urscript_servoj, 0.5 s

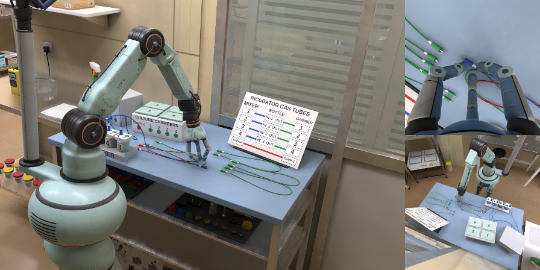R joints 18 35 110 -26 28 -88, 449 -208 49, 1 -25 -97, -5 97 -25, 19, tips 0 -18 146, 15 9 146, -15 8 146. Torso joints 314. Base. Camera -963 -969 897, 80 43 -42, 49 -87 5
servoj([0.3097, 0.6043, 1.9128, -0.4555, 0.4956, -1.5295])
rq_move(221)
set_thumb([0.000, -0.018, 0.146])
set_index([0.015, 0.009, 0.146])
set_middle([-0.015, 0.008, 0.146])
set_torso([0.314])
set_base([0.000, 0.000, 0.0000])

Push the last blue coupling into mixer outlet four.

servoj([0.3087, 0.6126, 1.9122, -0.4769, 0.4863, -1.5173])
rq_move(219)
set_thumb([0.000, -0.018, 0.147])
set_index([0.016, 0.009, 0.146])
set_middle([-0.015, 0.009, 0.146])
set_base([0.000, 0.000, 0.0001])
